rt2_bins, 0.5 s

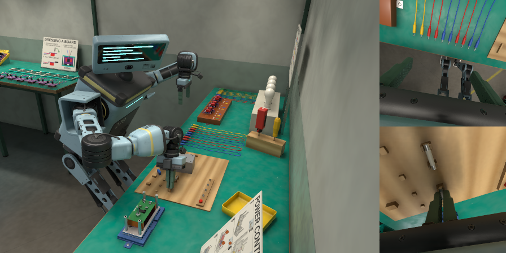R 491 -309 25, 11 -34 -93, 99 0 12, 5. L 364 208 211, 1 1 -100, 0 -100 -1, 110. Base. Camera 828 -1160 732, -27 86 -43, 95 31 4

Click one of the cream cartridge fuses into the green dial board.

0 127 117 153 127 130 128 255 128 128 128 128 128 128 0 128 128 128
